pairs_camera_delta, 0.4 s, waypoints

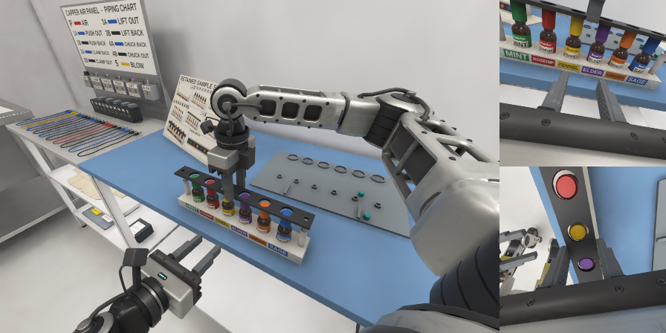R -34 53 475, 0 83 55, 50 -48 72, 39. L -93 169 428, 50 -32 80, 86 28 -43, 41. Base. Camera 421, 0 -84 -55

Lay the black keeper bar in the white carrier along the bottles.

R: position x=+0 y=+14 z=+8 grip=-10 | L: position x=+0 y=+0 z=+0 | base forward=+0 left=+0 turn_left=+0.0
